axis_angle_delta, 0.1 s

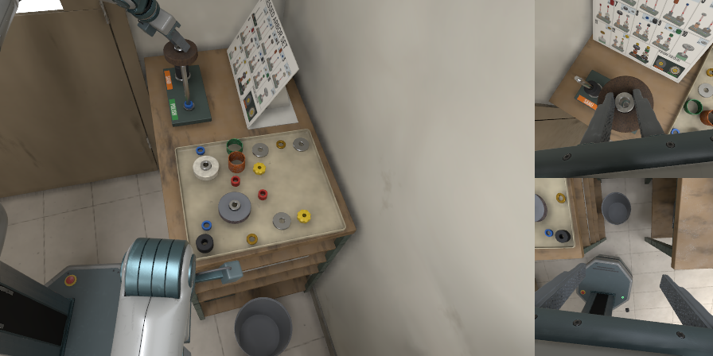R 507 -125 342, 0 0 -100, 0 -100 0, 128. L 454 648 298, 34 36 -87, 73 -68 1, 33. Base. Camera 589 -253 1020, 11 51 -85, 99 -7 8

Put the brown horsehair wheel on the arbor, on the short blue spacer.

right position: 0.0 0.0 0.0
left position: -0.1 0.0 -1.5; rotation: 0.53 0.85 0.01 0.5; gripper: 2.5
base: 0.0 0.0 0.0
